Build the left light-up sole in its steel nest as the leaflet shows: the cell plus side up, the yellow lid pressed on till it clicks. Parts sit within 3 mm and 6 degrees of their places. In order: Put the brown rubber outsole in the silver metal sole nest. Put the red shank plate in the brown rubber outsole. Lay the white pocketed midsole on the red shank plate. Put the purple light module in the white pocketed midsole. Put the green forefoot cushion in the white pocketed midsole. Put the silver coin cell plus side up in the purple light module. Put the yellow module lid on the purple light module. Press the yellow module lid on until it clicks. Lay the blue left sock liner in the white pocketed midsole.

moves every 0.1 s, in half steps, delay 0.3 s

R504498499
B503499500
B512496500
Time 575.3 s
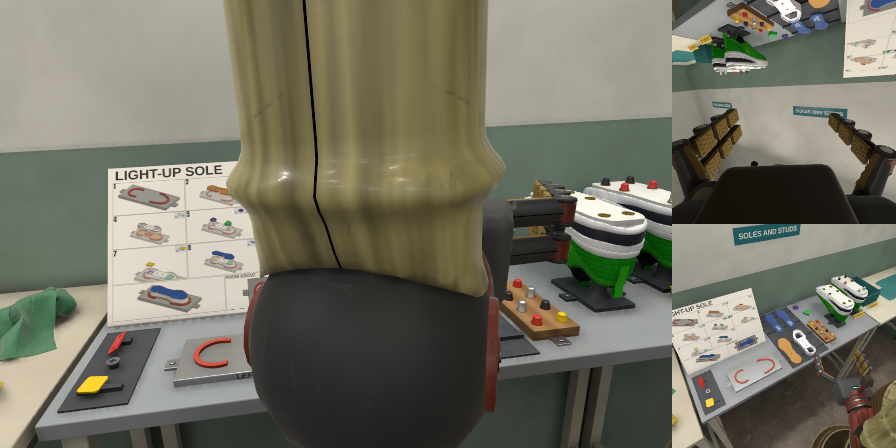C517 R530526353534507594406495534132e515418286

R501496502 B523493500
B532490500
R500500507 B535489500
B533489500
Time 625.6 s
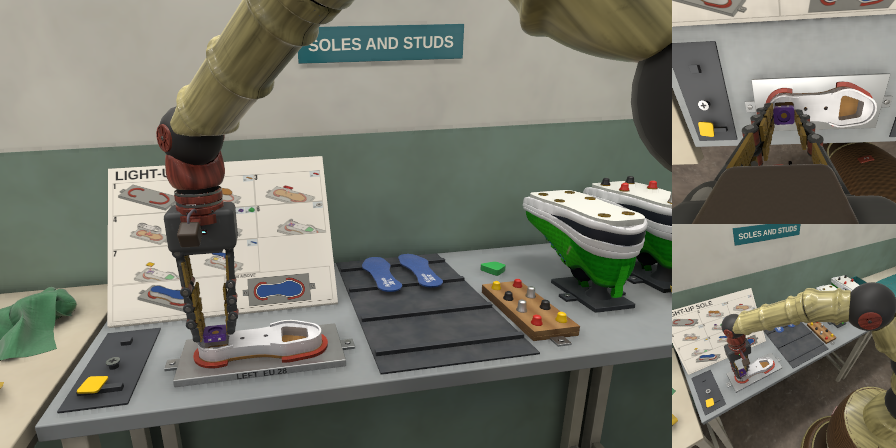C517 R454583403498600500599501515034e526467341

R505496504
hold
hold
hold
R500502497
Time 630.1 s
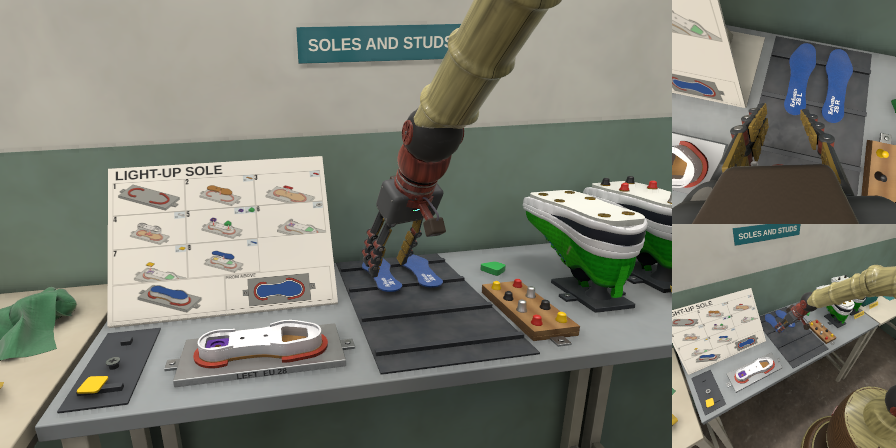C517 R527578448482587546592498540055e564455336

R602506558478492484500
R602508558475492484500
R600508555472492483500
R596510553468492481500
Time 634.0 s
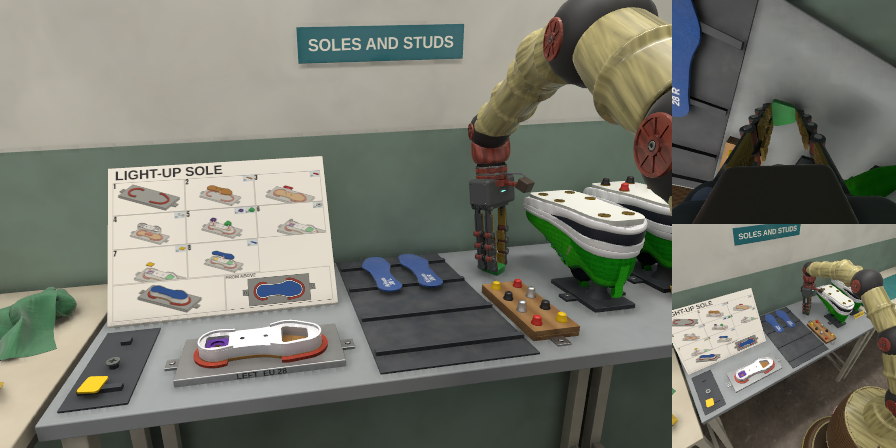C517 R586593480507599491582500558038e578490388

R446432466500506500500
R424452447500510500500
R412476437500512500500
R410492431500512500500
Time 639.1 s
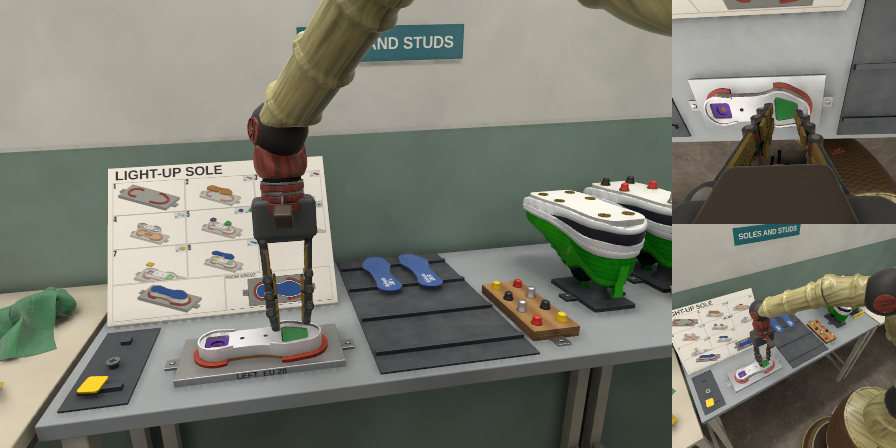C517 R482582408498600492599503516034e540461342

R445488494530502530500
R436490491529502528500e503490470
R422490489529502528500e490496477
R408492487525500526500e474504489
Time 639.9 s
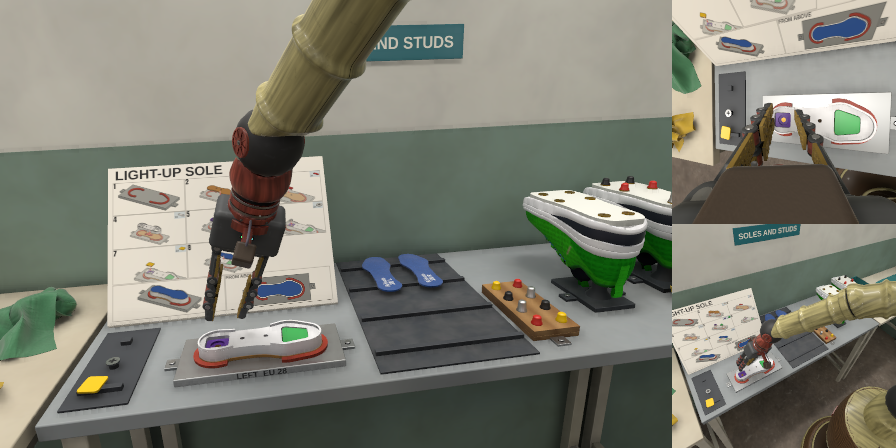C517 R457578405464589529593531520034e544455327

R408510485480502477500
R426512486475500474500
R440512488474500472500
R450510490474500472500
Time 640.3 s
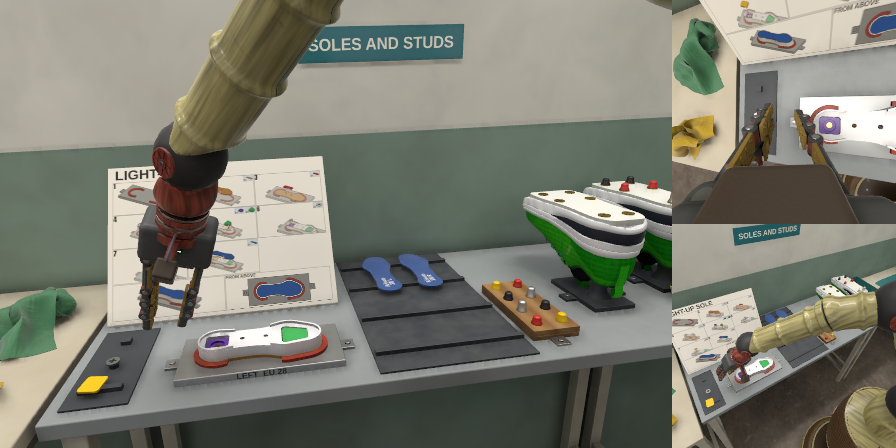C517 R435579403467590530594528519034e529461331

R456510491475500474500
R466508491480500477500
R477506493484500482500
R488500494490500490500
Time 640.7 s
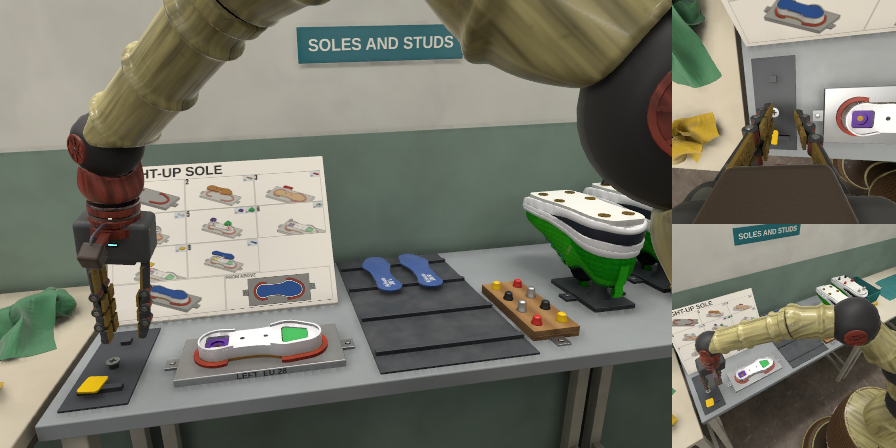C517 R421582400486598513598512515034e512473339

hold
hold
hold
hold
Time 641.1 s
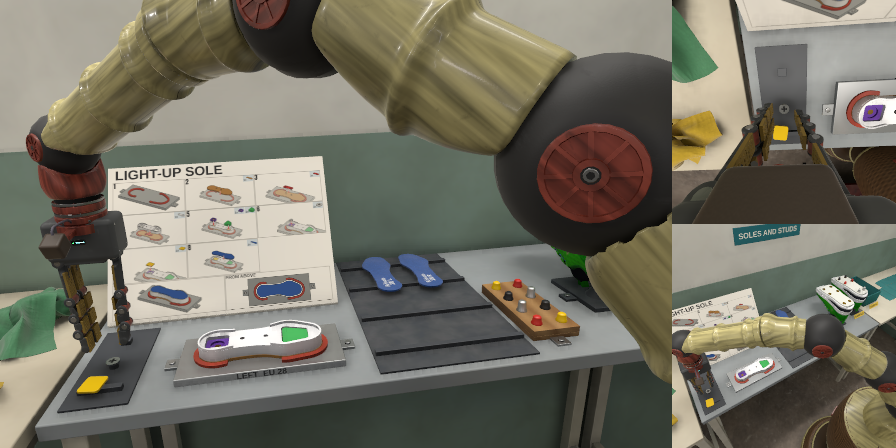C517 R415584399499600500599501514034e501486345

R501520502
R501540502502500499500
R503548500
R502534499
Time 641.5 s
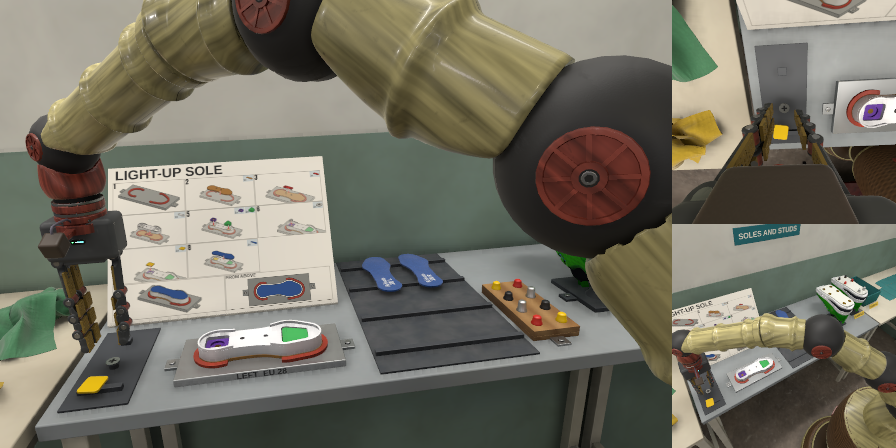C517 R415584399499600500599501514034e501486345

R504516499
hold
R504496499
R504496499500500500481
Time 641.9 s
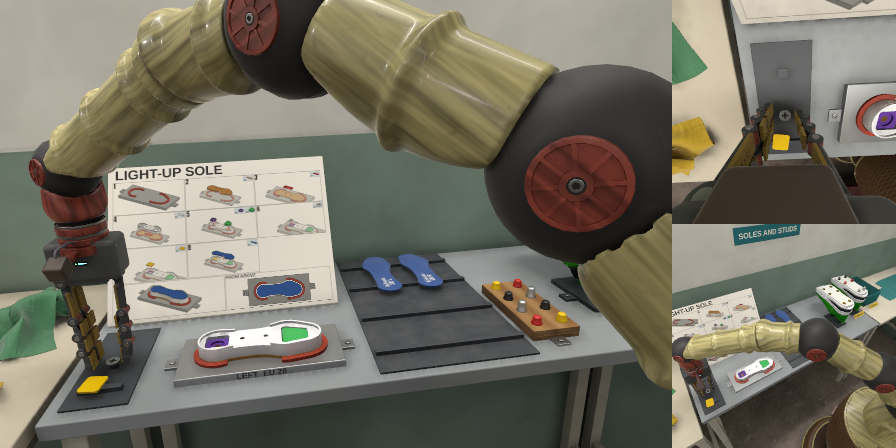C517 R414592399500600501599500514034e499489346

hold
R502496499
hold
hold
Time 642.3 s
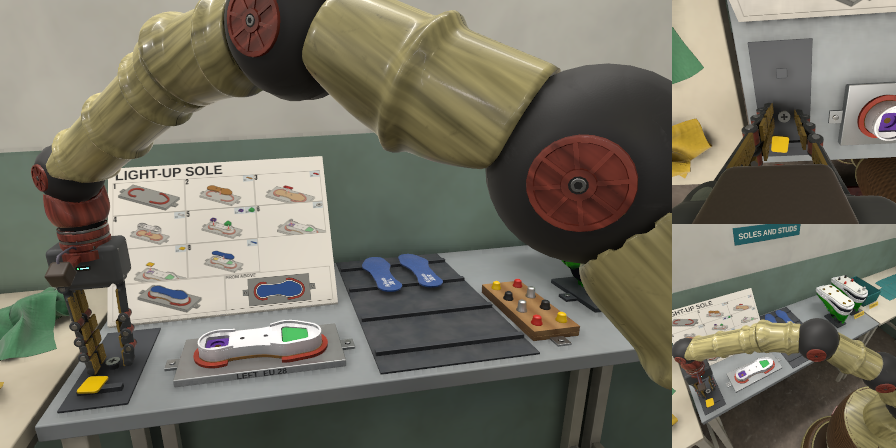C517 R415593399500600501599500514034e499489346

hold
hold
hold
hold
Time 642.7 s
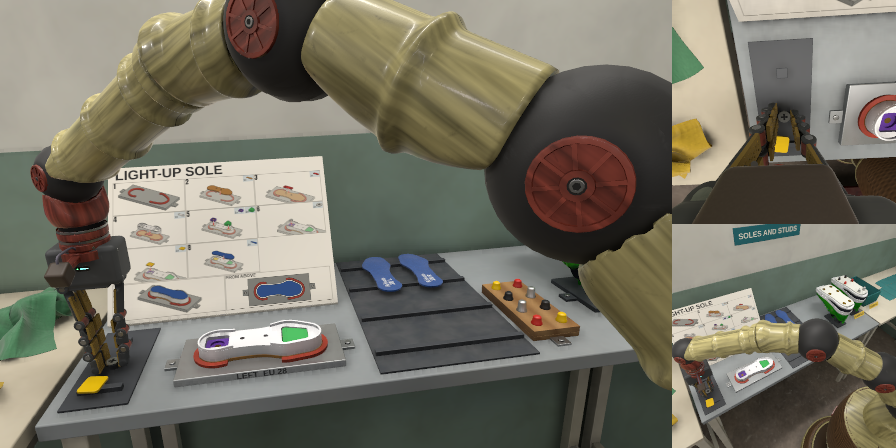C517 R415593399500600501599500514019e499489346

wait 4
R503496498
hold
hold
hold
R503476500
R507454500
R530438503
R558442504
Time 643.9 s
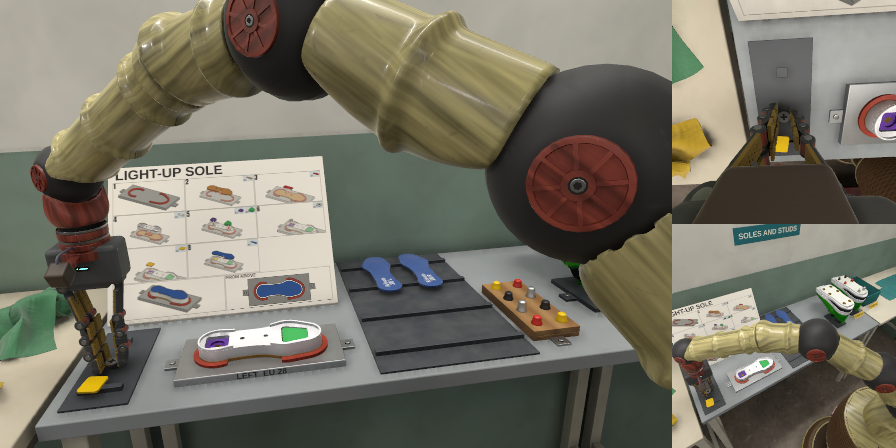C517 R415593399500600501599500514018e499489346

R584454509
R597472509
R604488511
R603496510
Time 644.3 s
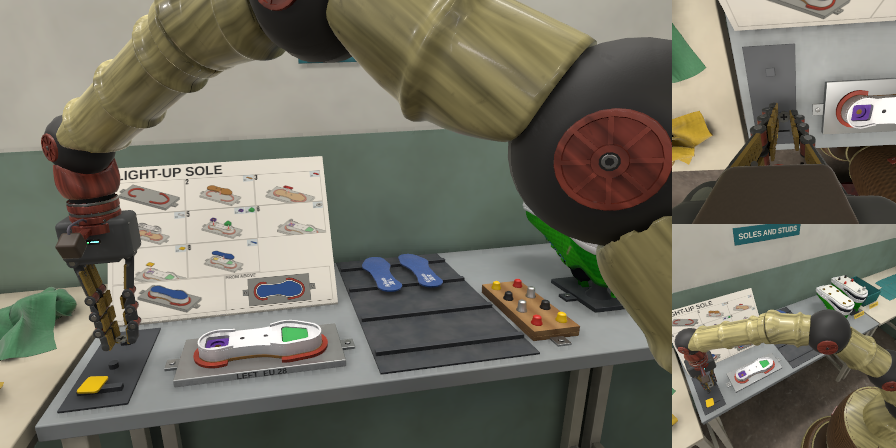C517 R422583400499600501599501514018e504482344

R598498511502500499500
R589504508
R566508505
R542512503
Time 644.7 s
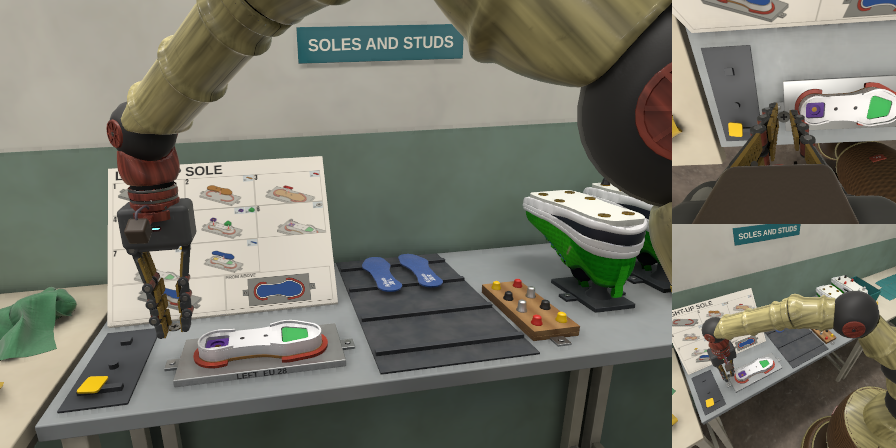C517 R442581402499600501599501514018e517471342

R520508503
R508502501
hold
hold
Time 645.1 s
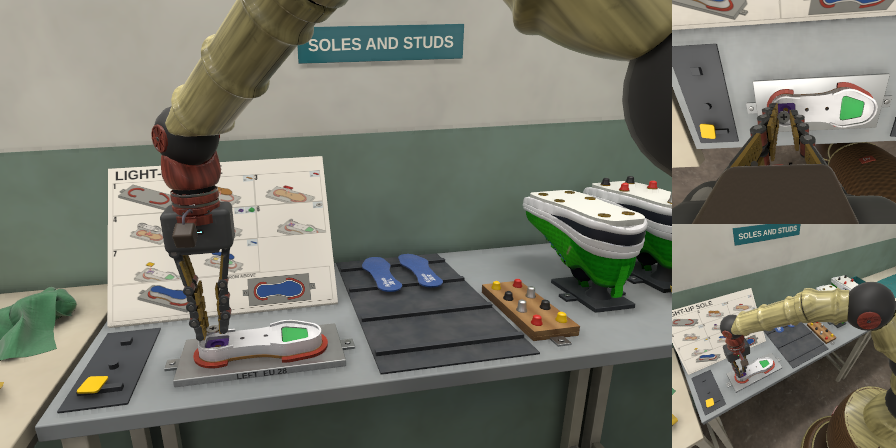C517 R454583403499600501599500514018e525466341

hold
R503506498
R503514498
R503512498
hold
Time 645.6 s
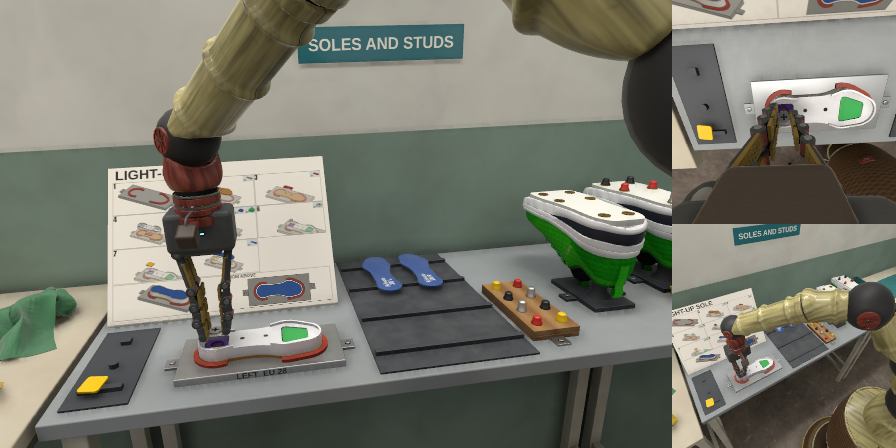C517 R454584403500600502599500514018e525466341

hold
hold
R503496498500500500510
R503496498500500500506
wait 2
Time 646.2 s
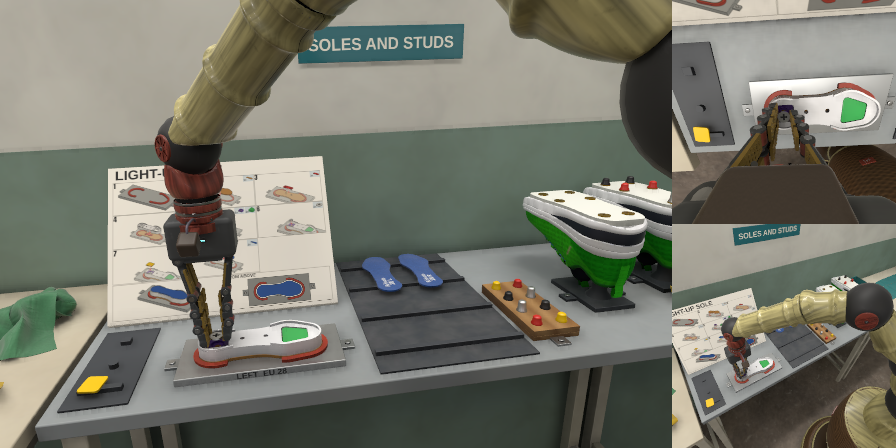C517 R454586403500600502599500514018e525467341

hold
R503498500
hold
hold
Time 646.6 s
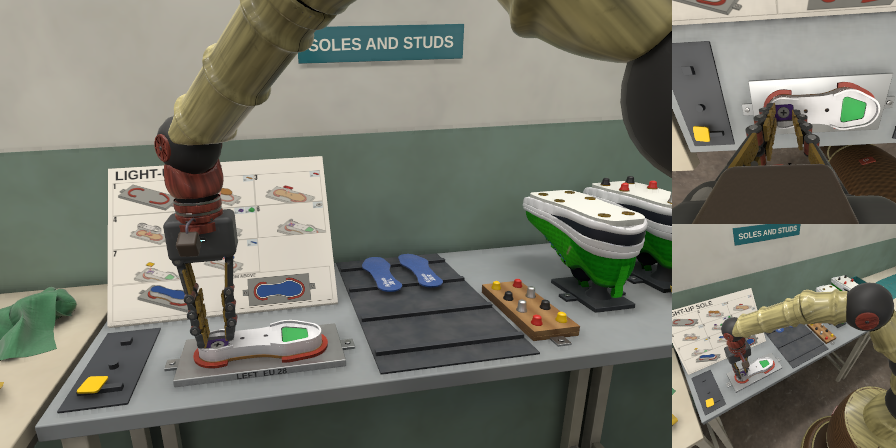C517 R455586403500600501599500514027e525467341

R499478498502496503500
R495460496506492508524
R485454494513486518500
R480468490518478524500
R473480488523472527500
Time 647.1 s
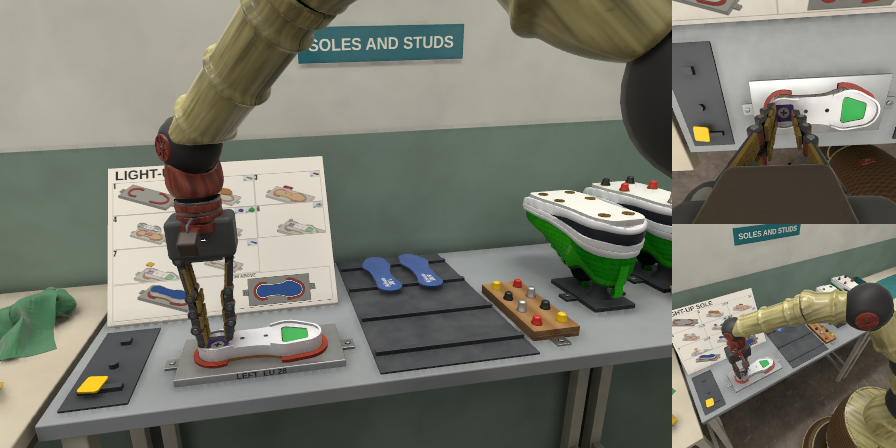C517 R454584403499600502599501516025e526465340

R468486487526468528500
R463488485529466528500
R461488482532462526500
R454490480535456519500
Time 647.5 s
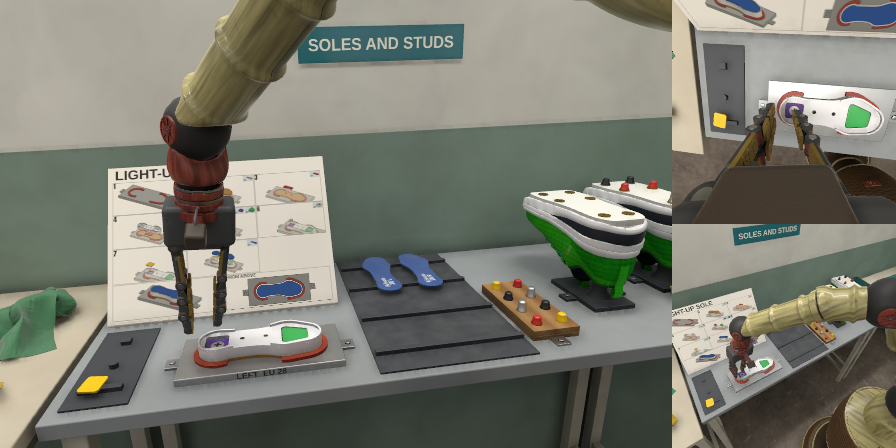C517 R450579401484598512595512529031e532460334

R446492476536450511500
R441496475533446500500
R441502472529446488500
R441506472520446477500
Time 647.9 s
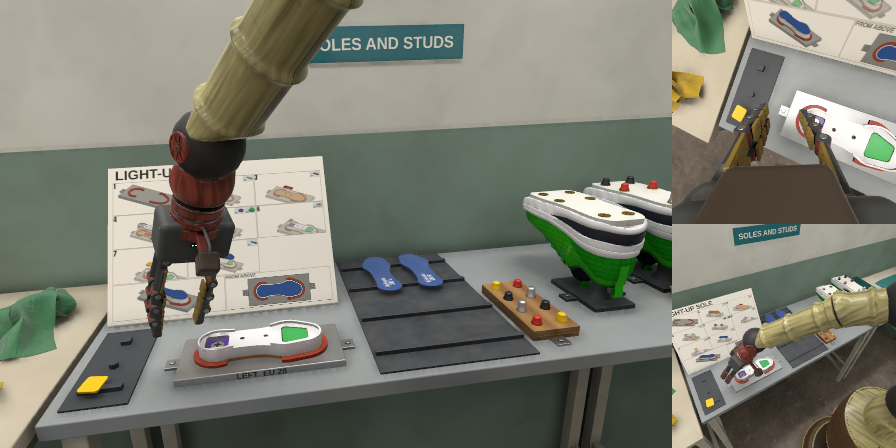C517 R442577398463589526581517556049e536457327

R445510471510448467500
R453510475501452462500
R460512477495456461500
R467512480489462463500
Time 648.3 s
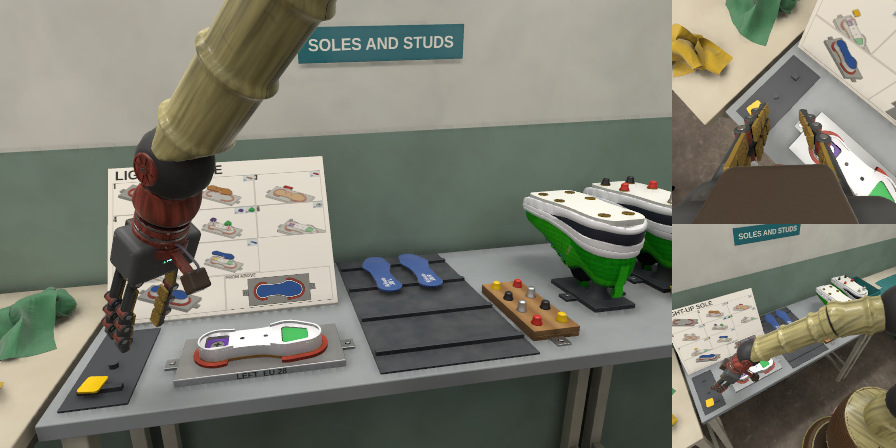C517 R429578393459587529554498584049e531460326

R471510482487466462500
R476510485485472467500
R479510486484476469500
R484508489486480478500
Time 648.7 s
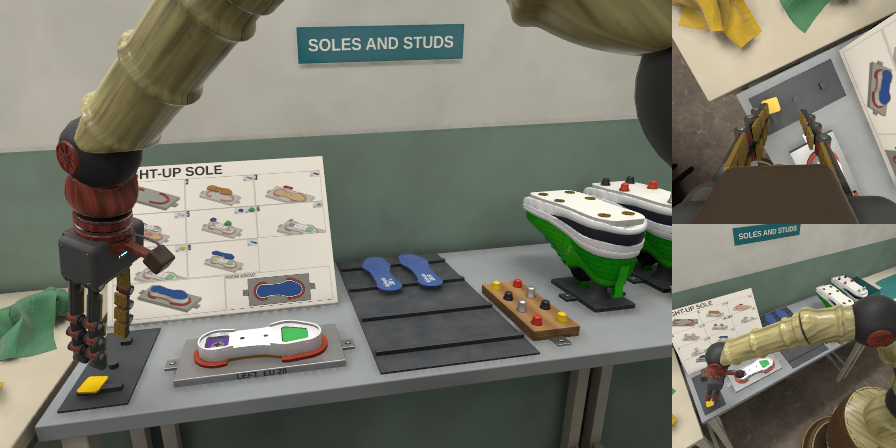C517 R420581389477596516523490597049e517467331

R490502493491486484500
R498498497495494494500
R502496499499498498500
R504496499
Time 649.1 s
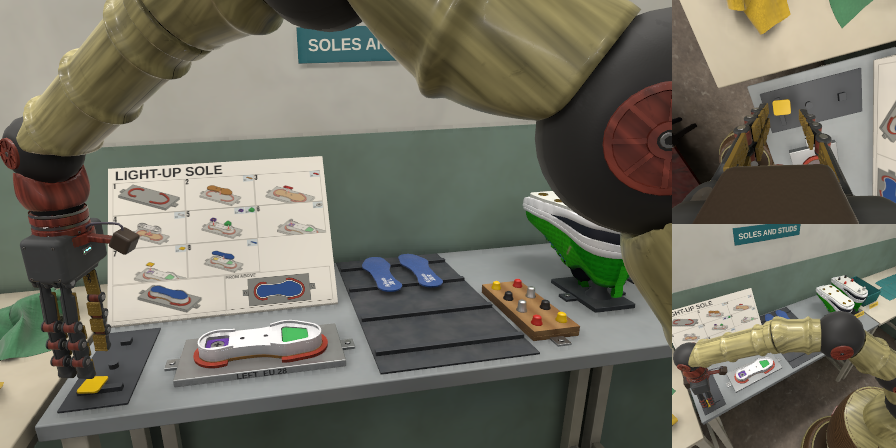C517 R415584386497600503503498600049e504479336

hold
hold
hold
R503518498
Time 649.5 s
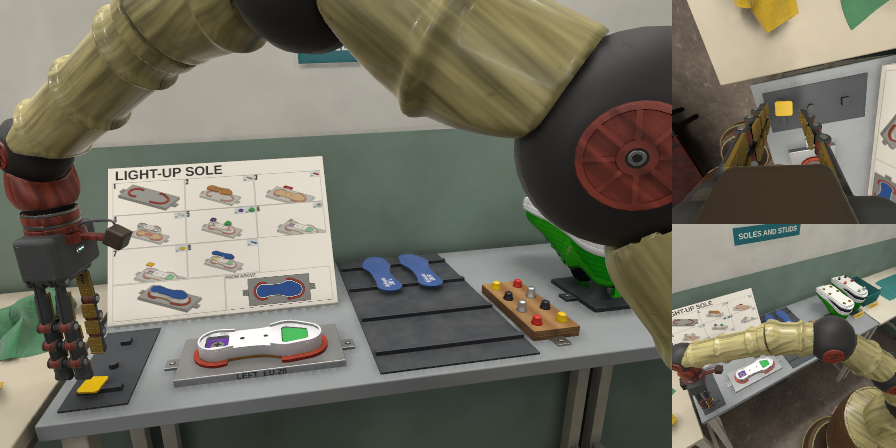C517 R414584386500600500500500600049e502481337

R503538498
R505546496
R502532499
R503514498
hold
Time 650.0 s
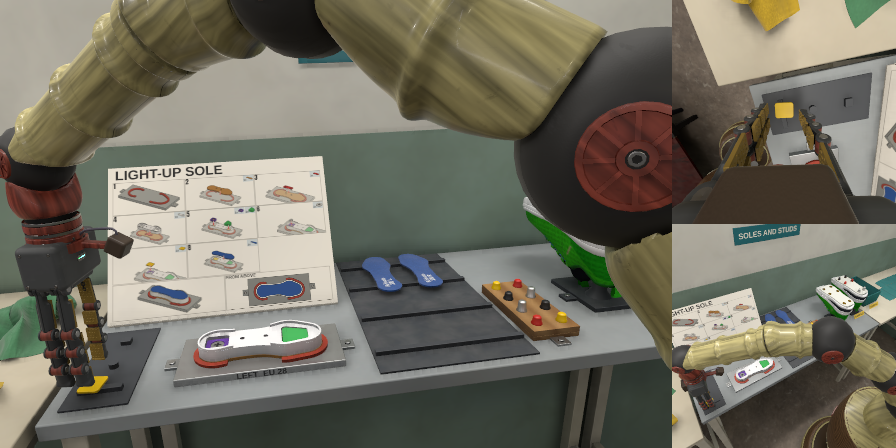C517 R414588385500600500500500600049e501482338

R503496500
R503496500500500500481
hold
R502496499
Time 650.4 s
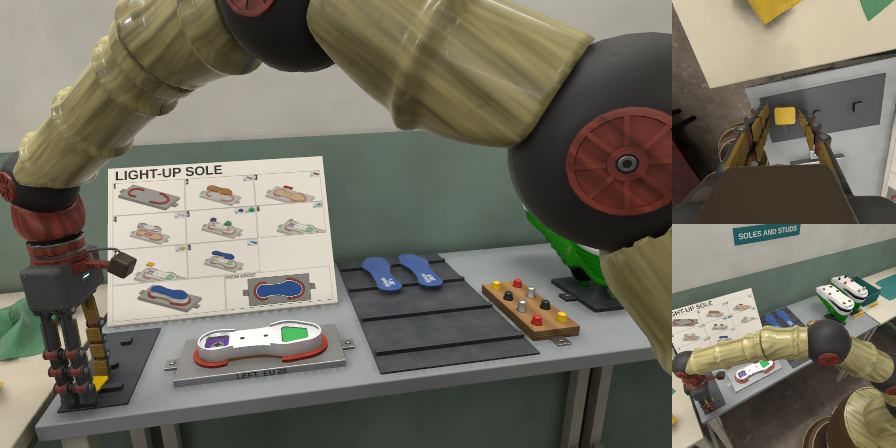C517 R414593385500600500500500600049e500484338

hold
hold
hold
hold
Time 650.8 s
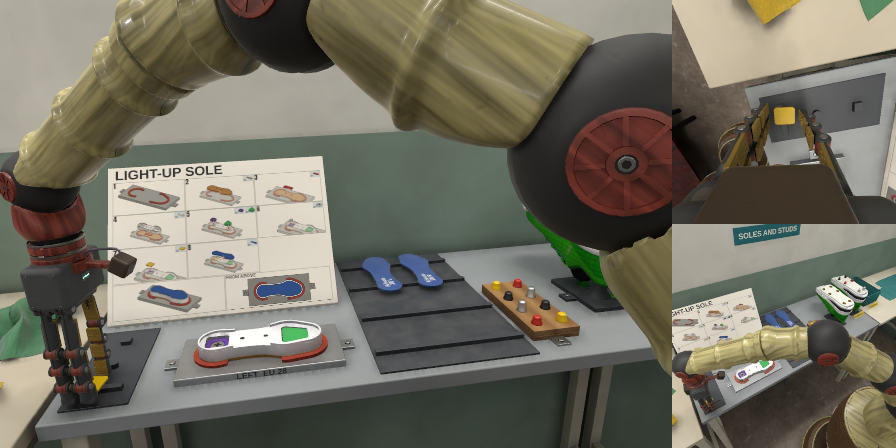C517 R414593385500600500500500600048e500484338

hold
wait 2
R504474499500502500500
R508450501500506500500
R526436511501524502500
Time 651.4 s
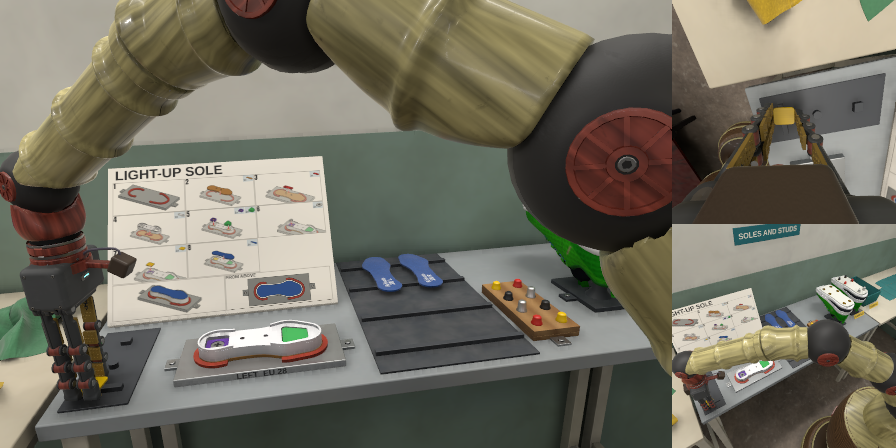C517 R414593385500600500500500600033e500484338

R547446519500544500500
R561462527498558501500
R565478529500564500500
R566490528500566500500
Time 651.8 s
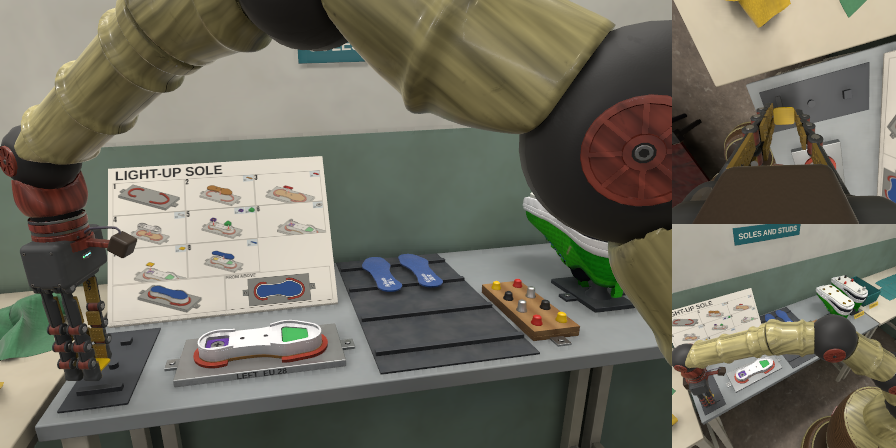C517 R417585387500600501511499599033e503480338

R565492526500564500500
R566492528500564500500
R565492529500564500500
R566498528499566498500
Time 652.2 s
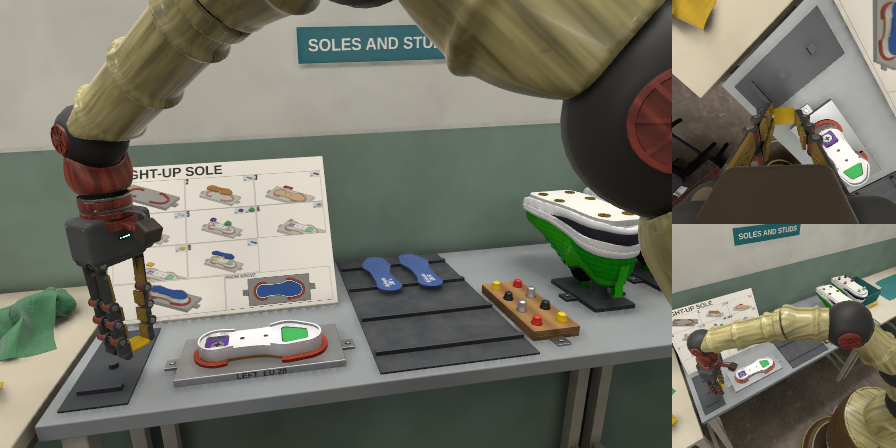C517 R430581392499600500553500585033e511474338

R566500528500564500500
R563502527502562499500
R559502525502558499500
R546508518500544500500
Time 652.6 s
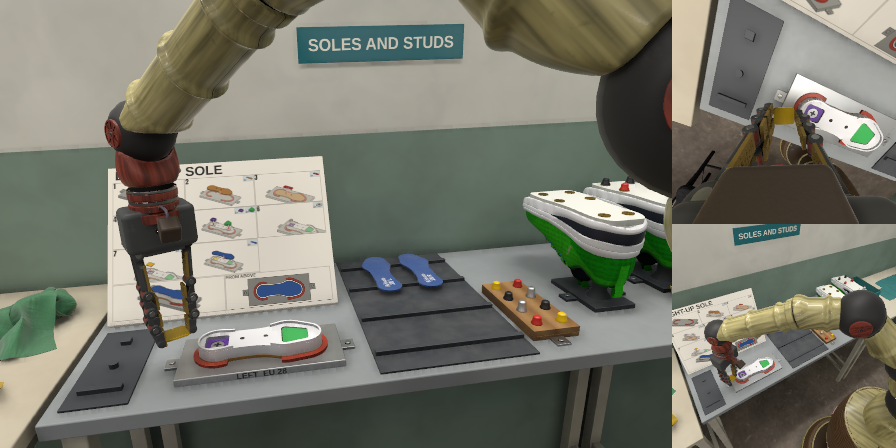C517 R443581398500600500585500552033e519469340

R531512511500528500500
R516506505500514500500
hold
hold
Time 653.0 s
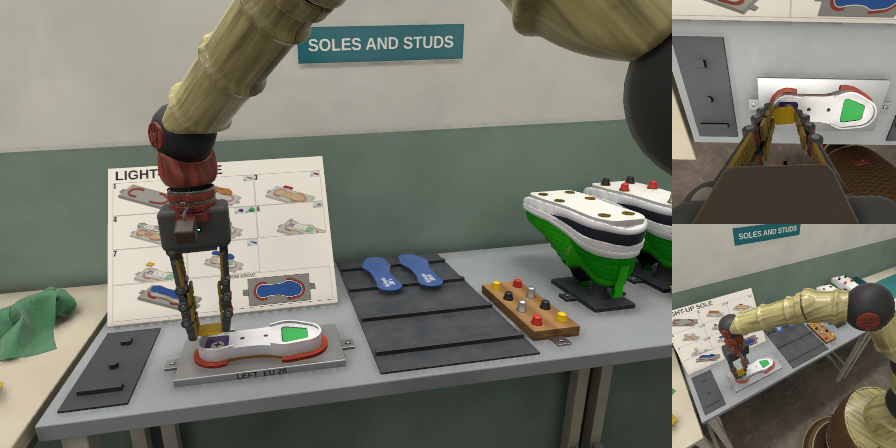C517 R453583402499600500598501519033e525467341

R502496499
hold
R502502499
R502512499
R502514499
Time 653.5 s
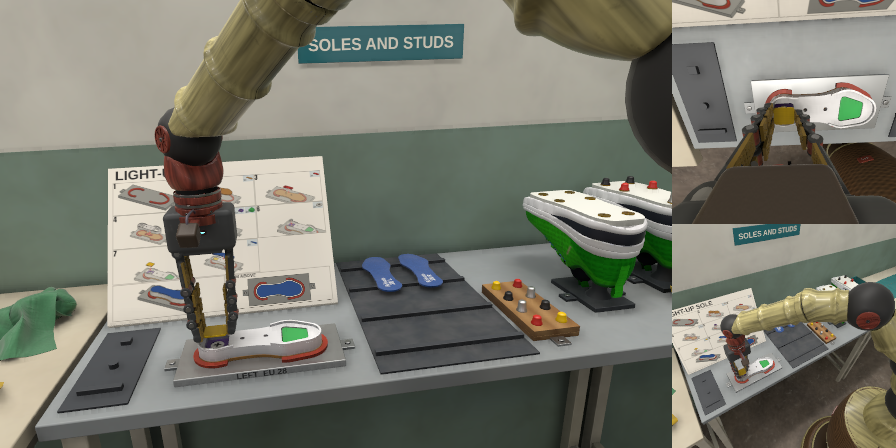C517 R454584403500600500599500515033e525467341

hold
R504498499
R504498499
hold
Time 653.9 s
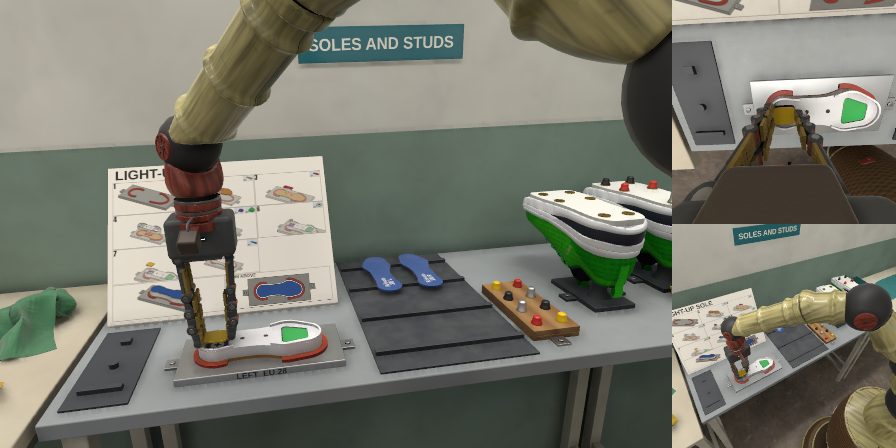C517 R454586403500600500599500515033e524468342

R502498499500500500510
R502498499500500500506
hold
hold
hold
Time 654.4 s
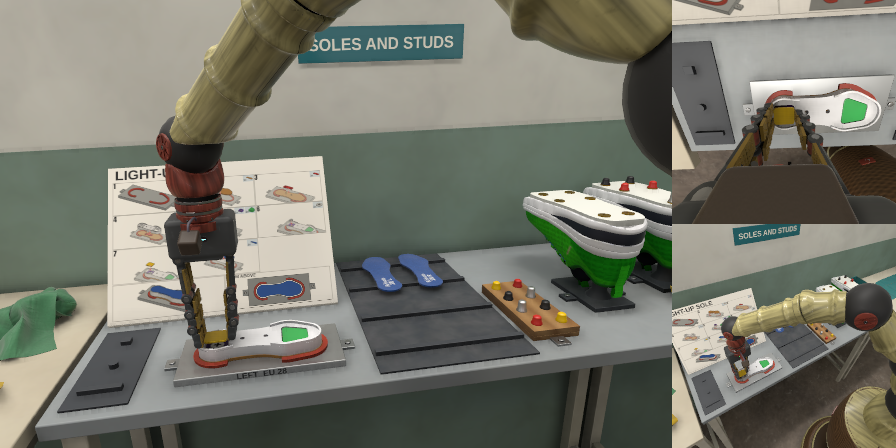C517 R454586403499600500599501515033e525468342

hold
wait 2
R503488500503496500500
R503480500506490505461
R501478502510482510500
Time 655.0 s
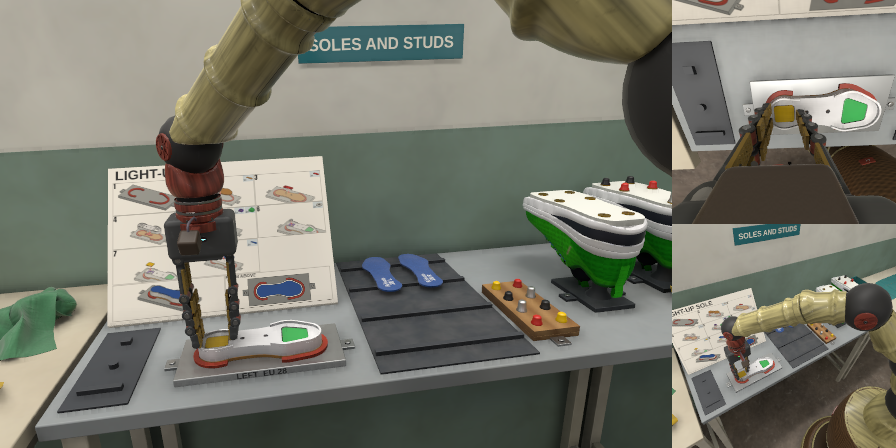C517 R454586403499600500599501515039e524468342

R501484502512474513500
R501490502515470513500
R500492503517470515500
R500492503518472514500
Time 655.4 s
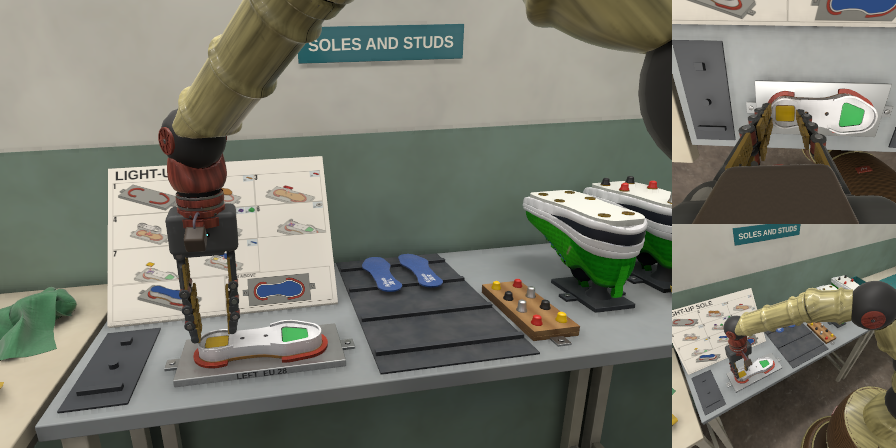C517 R454583403495600505597504524039e527465340

R500494503520472513500
R498494501520470513500
R500496500521470511500
R501494502521472511500
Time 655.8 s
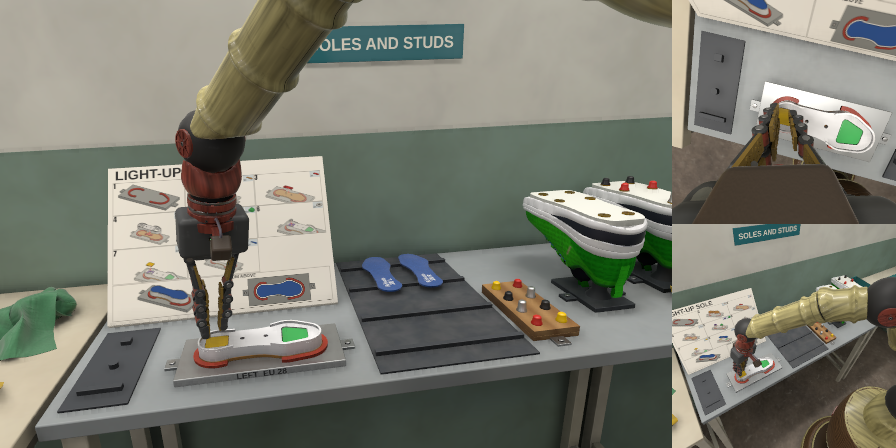C517 R454583404484598515589508544011e532462335

R501494502523472510500
R500498503523474510500
R500500503522476509500
R501508502518482507500
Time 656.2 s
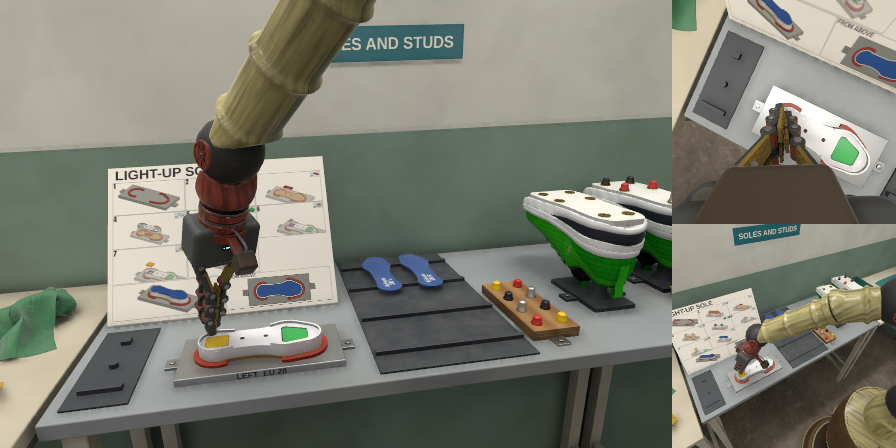C517 R453582404472593524578507563000e537459331

R503512500512488503500
R503518498
R502516499501498502500
R502514499
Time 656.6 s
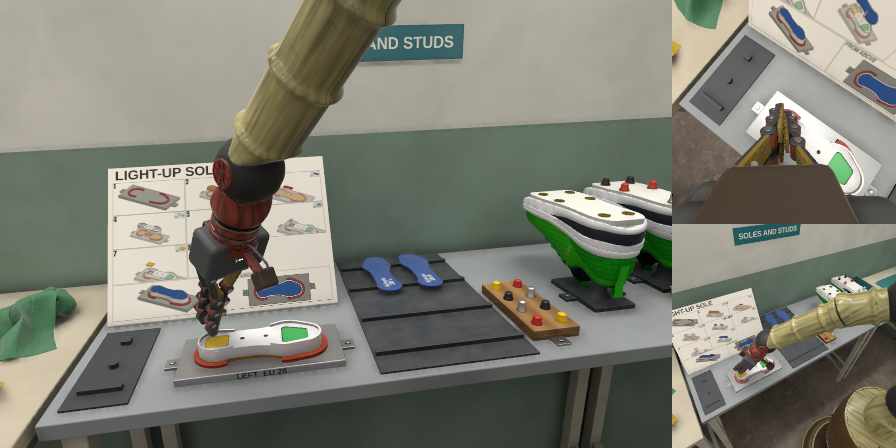C517 R453584405463587532567501574000e540458329

R503516500
hold
R502516499
hold
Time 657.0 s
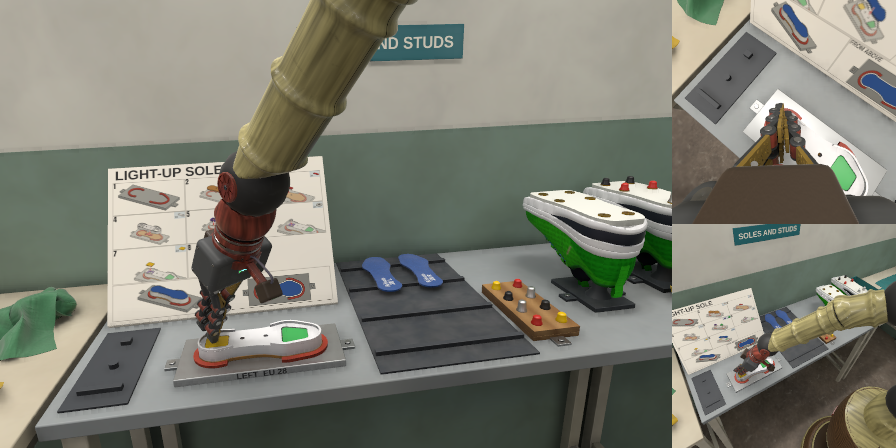C517 R453586405462586533566500575000e539459330

hold
R503520498
R503526498
hold
